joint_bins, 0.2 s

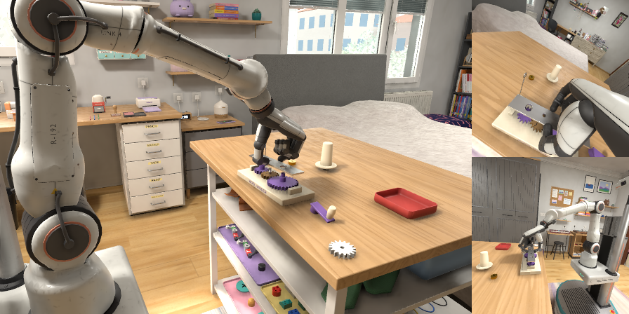R joints -7 -1 112 -5 37 -1, 619 117 72, -1 16 -99, 100 -1 -1, 18, tips 24 38 155, 25 93 157, 9 63 93, -15 60 83, -31 58 75. Torso joints 290. Base. Camera 89 -616 393, 46 83 -32, 88 -48 0

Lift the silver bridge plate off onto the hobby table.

128 128 128 128 128 128 6 128 130 127 128 126 127 128 129 126 128 129 126 127 129 127 128 128 128 128
